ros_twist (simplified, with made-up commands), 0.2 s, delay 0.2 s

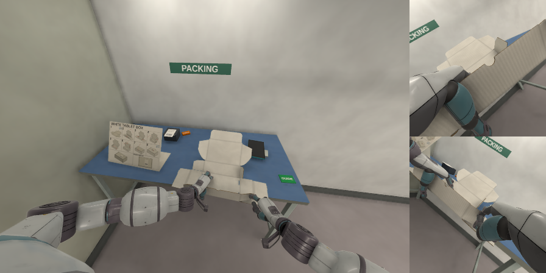R 530 -139 841, 28 10 -96, 89 34 30, 0, tips 44 96 117, 40 136 150, 7 50 80. L 624 160 792, 38 -5 -92, -91 13 -39, 117, tips 22 7 152, 30 -130 153, 6 -131 154. Base. Head 17 36. Camera 129 24 1551, 78 23 -58, 29 -96 0

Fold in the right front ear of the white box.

right_twist: {linear: {x: 0.065, y: 0.147, z: 0.041}, angular: {x: -0.20, y: 0.47, z: 0.23}}
right_gripper: {position: 0.000}
right_thumb: {thumb_x: 0.000, thumb_y: 0.000, thumb_z: 0.000}
right_index: {index_x: 0.000, index_y: 0.000, index_z: 0.000}
right_middle: {middle_x: 0.000, middle_y: 0.000, middle_z: 0.000}
left_twist: {linear: {x: 0.000, y: 0.000, z: 0.000}, angular: {x: 0.00, y: 0.00, z: 0.00}}
left_gripper: {position: 0.107}
left_thumb: {thumb_x: -0.003, thumb_y: 0.010, thumb_z: 0.000}
left_index: {index_x: 0.000, index_y: 0.000, index_z: 0.000}
left_middle: {middle_x: 0.000, middle_y: 0.000, middle_z: 0.000}
cmd_vel: {linear: {x: 0.000, y: 0.000}, angular: {z: 0.00}}
head: {pan: 0.00, tilt: 0.00}
